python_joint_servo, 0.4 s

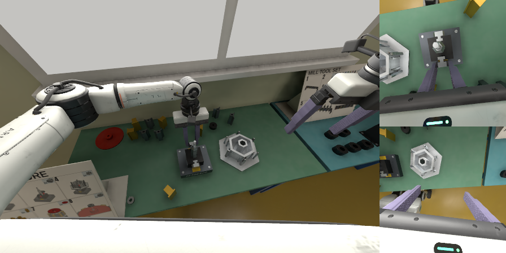R joints 97 76 -80 115 -81 104 -140, 379 -365 297, 0 0 -100, 1 -100 0, 128. L joints 79 9 -94 75 -89 84 78, 445 -3 104, -17 -4 -98, -21 98 0, 34. Torso joints 399. Base. Head 1 52. Camera 145 1 601, 62 1 -79, 2 -100 0
right.servo_j([1.686, 1.323, -1.388, 2.004, -1.421, 1.821, -2.444])
right.gripper.move(0.128)
left.servo_j([1.382, 0.164, -1.639, 1.311, -1.552, 1.461, 1.358])
left.gripper.move(0.034)
torso.move(0.399)
base.move(0.000, 0.000, 0.000)
head.move(0.016, 0.907)

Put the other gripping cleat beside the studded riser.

left.servo_j([1.369, 0.152, -1.650, 1.287, -1.562, 1.453, 1.340])
left.gripper.move(0.000)
